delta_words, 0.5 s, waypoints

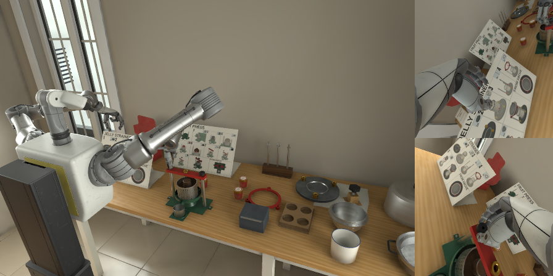R -246 769 1326, 0 100 0, -25 0 97, 22, tips 16 32 133, 26 71 135, 6 70 135, -11 47 60. L -600 652 1601, 0 100 0, -91 0 -42, 42, tips 14 -22 134, 25 -80 135, 7 -80 135, -11 -43 71. Base. Camera 995, -3 43 90, 100 6 0

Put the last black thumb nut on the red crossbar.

R left 1 down 3 near 1 cw 6 close 15t497518494i499489497m500493497r500500500 L right 0 close 1t500501500m500500500r500499500 B500500500
